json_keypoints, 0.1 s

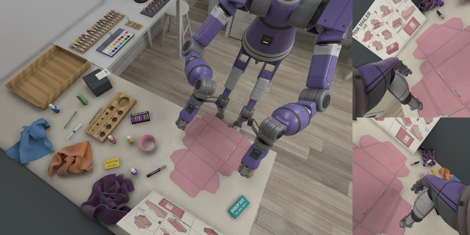R 552 -158 860, -16 -12 -98, 97 -19 -14, 84, tips 15 -2 124, 21 98 125, 4 96 125, -12 97 122. L 608 166 860, -11 16 -98, -98 15 14, 83, tips 15 2 124, 20 -95 127, 4 -96 125, -12 -96 122. Base. Camera 958 24 1700, -41 -26 -88, -51 86 -2
{"right": {"points": [571.5, -144.3, 978.1, 501.4, -148.3, 867.6, 603.0, -168.3, 853.3], "thumb": [15.0, -2.2, 124.4], "index": [20.6, 98.2, 125.3], "middle": [4.0, 96.3, 124.9], "ring": [-12.4, 96.8, 121.6]}, "left": {"points": [621.6, 146.5, 977.9, 557.7, 173.3, 867.2, 658.6, 157.8, 853.1], "thumb": [15.0, 2.2, 124.5], "index": [20.5, -95.5, 127.1], "middle": [3.7, -96.2, 125.2], "ring": [-12.3, -96.5, 121.5]}, "base": [0.0, 0.0, 0.000]}

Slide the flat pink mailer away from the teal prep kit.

{"right": {"points": [570.5, -144.7, 977.8, 500.8, -148.6, 867.3, 602.0, -168.4, 853.1], "thumb": [15.1, -2.2, 124.3], "index": [20.6, 95.9, 125.4], "middle": [4.0, 96.0, 124.4]}, "left": {"points": [621.1, 146.7, 977.9, 557.2, 173.6, 867.2, 658.5, 158.1, 853.3], "thumb": [14.7, 2.6, 124.3], "index": [20.6, -99.0, 125.3], "middle": [4.1, -95.7, 125.4], "ring": [-12.4, -96.6, 121.5]}, "base": [-0.1, -0.1, 0.000]}
